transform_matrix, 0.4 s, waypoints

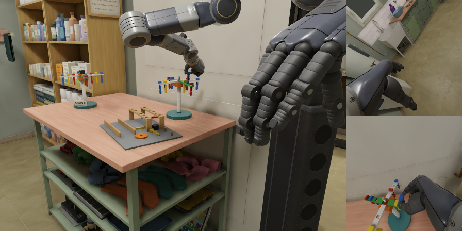R 55 -604 1062, 17 -76 -63, -98 -21 -1, 9, tips 15 30 124, 15 62 125, 7 44 69, -10 41 61, -22 40 55. L 284 406 1129, 0 0 -100, -100 0 0, 96, tips 15 12 123, 21 -106 124, 4 -106 125, -13 -107 122, -28 -104 102. Base. Camera 486 626 1215, -26 -92 -28, -96 27 0
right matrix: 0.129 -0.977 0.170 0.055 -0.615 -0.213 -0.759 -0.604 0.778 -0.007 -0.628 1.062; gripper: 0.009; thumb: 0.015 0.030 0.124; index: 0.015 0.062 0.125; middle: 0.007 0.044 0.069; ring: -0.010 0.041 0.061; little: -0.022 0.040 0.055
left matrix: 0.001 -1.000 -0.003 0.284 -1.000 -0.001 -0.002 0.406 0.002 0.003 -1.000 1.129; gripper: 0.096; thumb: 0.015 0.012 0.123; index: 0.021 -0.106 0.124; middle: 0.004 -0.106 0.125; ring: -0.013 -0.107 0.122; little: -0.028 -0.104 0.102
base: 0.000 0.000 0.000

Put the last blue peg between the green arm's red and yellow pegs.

right matrix: 0.134 -0.975 0.177 0.057 -0.613 -0.222 -0.758 -0.606 0.778 -0.007 -0.628 1.018; gripper: 0.000; thumb: 0.016 0.034 0.123; index: 0.016 0.059 0.125; middle: 0.007 0.044 0.068; little: -0.021 0.040 0.055
left matrix: 0.001 -1.000 -0.002 0.284 -1.000 -0.001 -0.003 0.406 0.003 0.002 -1.000 1.129
